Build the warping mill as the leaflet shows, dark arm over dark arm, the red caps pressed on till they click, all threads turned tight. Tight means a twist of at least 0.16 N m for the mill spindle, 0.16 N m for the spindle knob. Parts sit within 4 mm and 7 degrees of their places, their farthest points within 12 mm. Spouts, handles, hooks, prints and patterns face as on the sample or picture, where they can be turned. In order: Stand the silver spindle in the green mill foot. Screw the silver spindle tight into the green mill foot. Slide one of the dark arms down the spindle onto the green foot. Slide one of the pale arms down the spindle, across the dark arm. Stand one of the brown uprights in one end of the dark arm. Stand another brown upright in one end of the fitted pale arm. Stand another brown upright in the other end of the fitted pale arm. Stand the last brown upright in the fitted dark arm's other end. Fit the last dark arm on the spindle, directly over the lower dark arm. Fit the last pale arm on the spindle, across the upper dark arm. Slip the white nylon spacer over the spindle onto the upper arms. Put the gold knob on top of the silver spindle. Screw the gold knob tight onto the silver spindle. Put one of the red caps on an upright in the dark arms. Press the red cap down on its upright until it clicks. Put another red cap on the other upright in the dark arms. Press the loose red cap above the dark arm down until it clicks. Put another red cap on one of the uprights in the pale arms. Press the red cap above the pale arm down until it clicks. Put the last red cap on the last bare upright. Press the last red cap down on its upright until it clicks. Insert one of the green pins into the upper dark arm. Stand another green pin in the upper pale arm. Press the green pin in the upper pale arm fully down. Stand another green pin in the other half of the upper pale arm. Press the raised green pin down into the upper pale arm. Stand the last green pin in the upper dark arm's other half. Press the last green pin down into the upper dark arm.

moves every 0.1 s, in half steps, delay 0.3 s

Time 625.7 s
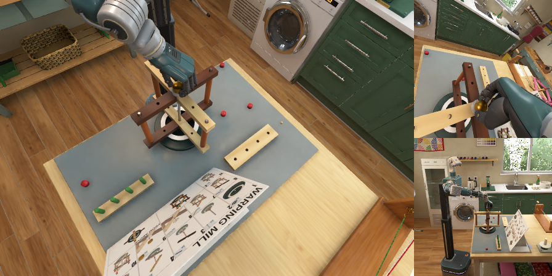C565 R491613345492600501599508494020t515528624i521563626m504564625r488558622l472560609e397536364

R504498500500574500500
R504498500500582500500i498482493
R504498500500590500500
R502498498500598502500
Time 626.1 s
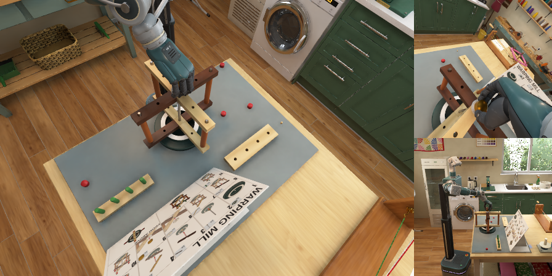C565 R492613345493600506584509446020t516528624i522562626m504564625r488558622l472560609e396535364

R502498498500606502500e571500475
R502498498500610502500
R500498498500606502500e581500481
R498498500500588502500
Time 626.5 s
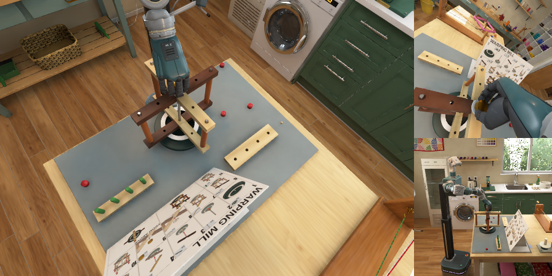C565 R492613344499600510531510405020t515528624i521563626m504565625r488558622l472560609e404536361

R498496500500570502500
R496498502500554502500t511529489m500488496
R496498502500540502500
R496496504502524502500t514530489i499484494
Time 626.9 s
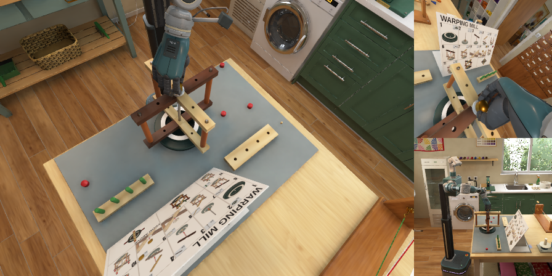C565 R492613344505600508462510408020t510529623i521562625m504566625r488558622l472560609e420536356

hold
R498498504
Rt514530488
Rt510522493i498489496m500491497
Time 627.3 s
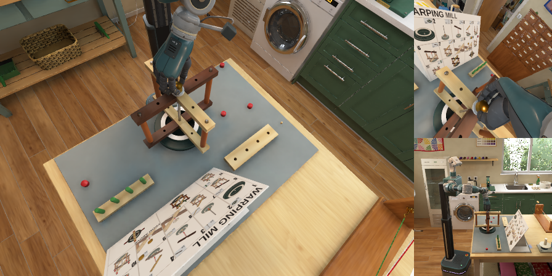C565 R492613343506600507441509420020t510529623i522561625m504567626r488558622l472560609e425538355

Rt503506499i499497499m500497499
Rt494498500i500501500m500501500r500501500l500501500
Rt492496500i501502500m500502500r500502500l500502500
Rt494497500i501502500m500502500r500503500l500503500
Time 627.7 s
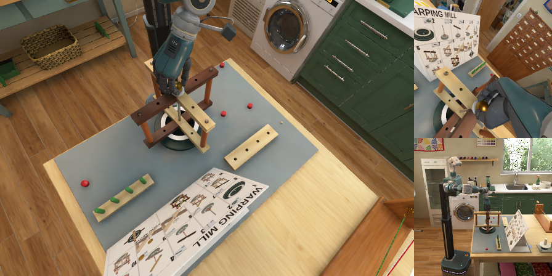C565 R492613343506600507441510420018t518531623i521561625m503566626r488558622l472560609e425538355

Rt497498499i500503500m500503500r500503500l500503500
Rt499495500i500508500m500506500r500508500l500508500
Rt502489500i499515500m501510500r500515500l500513501
Ri499512500r500515500l500514500
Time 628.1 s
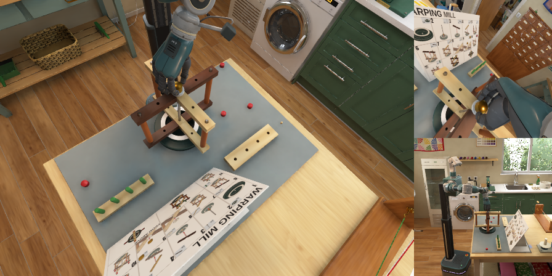C565 R492613343506600507441510420026t512525624i522564625m503569626r488560622l472562609e425538356

Rt503495501i499506500m500503500l500510500
hold
hold
Rt501501500
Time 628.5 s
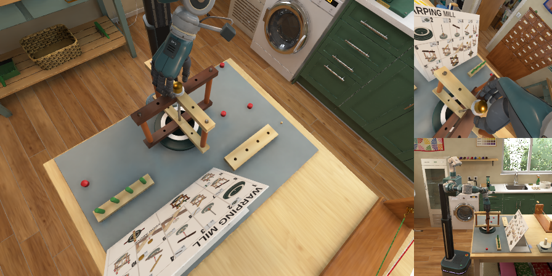C565 R492613343506600508441510420047t513516624i521577626m504578626r488576622l472576610e425538356

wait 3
R500496504t500501500i500499500m500499500r500499500l500501500
R500482504t500506500i500495500m500494500r500495500l500497500
R500466502i500495500
R502454502t500502500i500499500m500499500r500496500l500496500
R500446502t501513498i500493499m501496499r500498500l500497500e492468506
R490440496t500501500i500498500m500499500l500499500
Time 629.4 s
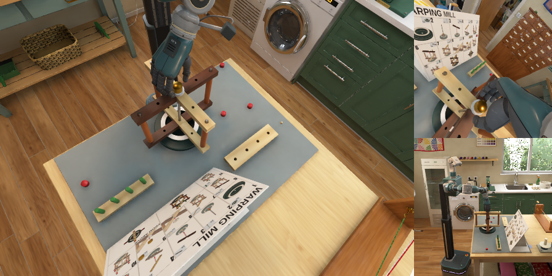C565 R492612343506600508441510420043t515518625i521576626m504576626r488576622l472579610e425537356

R477442485498500502500t501510498i500494499m500496499l500499500
R457462470t500495500i500502500m500501500
R440486456498500502500m500501500
R426506445
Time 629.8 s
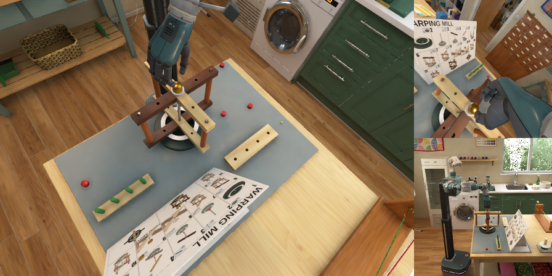C565 R491600343506600508441510420028t515527624i521569625m504571625r488572622l472575610e422531357

R420518439498498500500e427514519
R418522437498498500500e431516521
R418520439496500502500e433518523
R416522439e441520522
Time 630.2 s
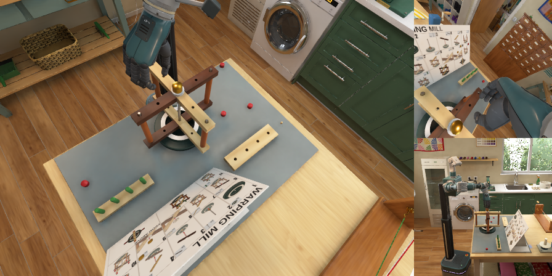C565 R478596333505600506441508420033t515523624i521571625m504571625r488572622l472575610e410531360

R418522439498500502500e449518522
R418524439
R418528439496498502500
R420536441
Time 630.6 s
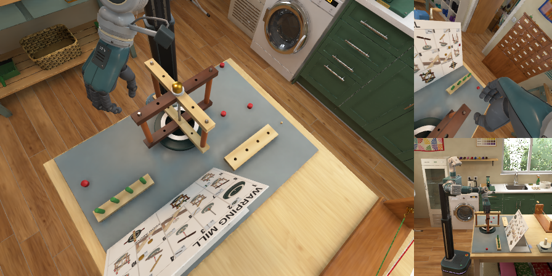C565 R460601319504600505441507419034t515522624i521571625m504571625r488572622l472575610e396534364

R424542443496500502500
R428554447e486520507
R434564451e494518502
R440572454496500500500
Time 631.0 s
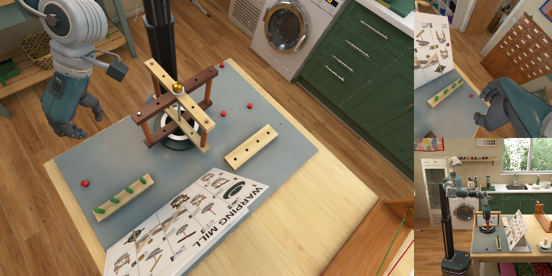C565 R442608305503600504442505419034t515522624i521571625m504571625r488572622l472574610e387539369

R448582462496500502500
R457590470496500502500
R467596475
R477602483496500500500e533540481
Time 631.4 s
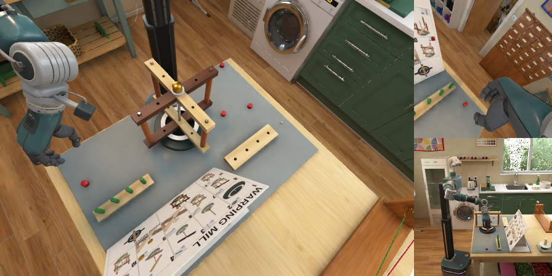C565 R426622293502600503442504418034t515522624i521571625m504571625r488572622l472574610e385544369

R486604489
R494604494
R500598500498500502500
R502574502
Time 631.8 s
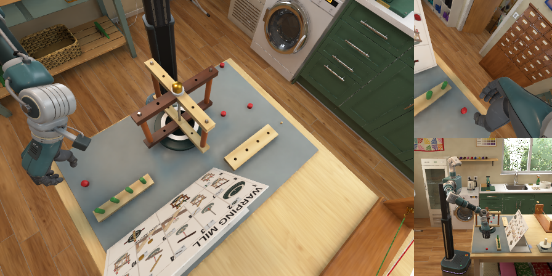C565 R418643286501600502442502418034t515522624i521571625m504571625r488572622l472574610e389553366

R502546504498500500500
R502520504
R502504504
hold
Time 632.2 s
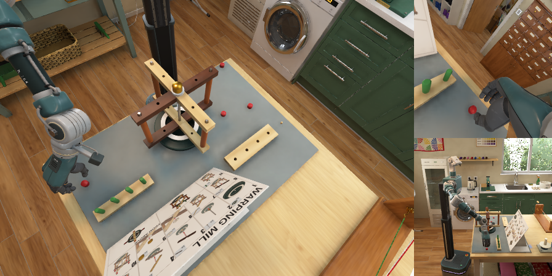C565 R417664285500600501442501418034t515522624i521571625m504571625r488572622l472574610e398564363

hold
hold
hold
R502510504
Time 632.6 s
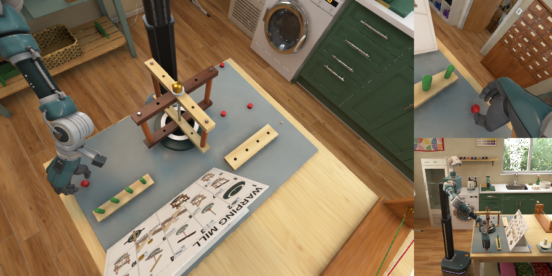C565 R417667285500600501442501418034t515522624i521571625m504571625r488572622l472574610e399566363

R502522506e516512495
R502524506
R500518504498498500500
R498516504
R500514504
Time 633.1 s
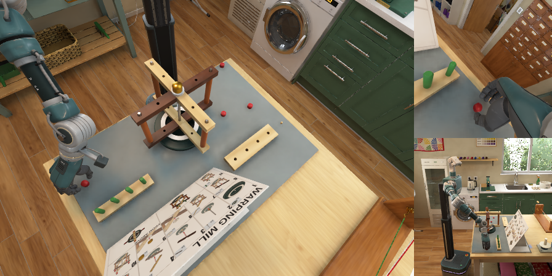C565 R417670286501600501442501418034t515522624i521571625m504571625r488572622l472574610e400567363

hold
hold
hold
hold
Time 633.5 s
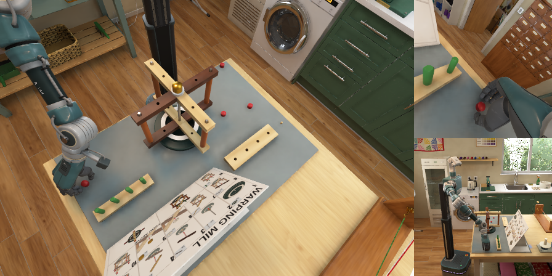C565 R417674286501600500443500418034t515522624i521571625m504571625r488572622l472574610e402569363

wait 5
Rt500504500i500496500m500495500r500495500l500496500
hold
Ri500496500m500495500r500495500l501495500
Rt500503500i500496500m500495500r500495500l501495500
Ri500496500m500495500r500495500l500494500
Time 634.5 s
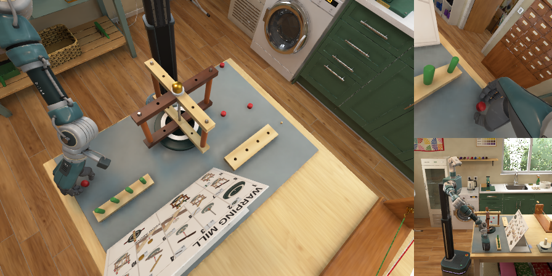C565 R417674286501600500443500418030t515524624i521569625m504569625r488569622l472572610e402570363

Rt500503501i500496501m500495500r500495500l500494500
Rt500503501i500496501m500495500r500494500l500494499
Rt500504500i500495500m500495500r500495500l500494499
Rt499500500i500493500m500499500r500494500l500494500
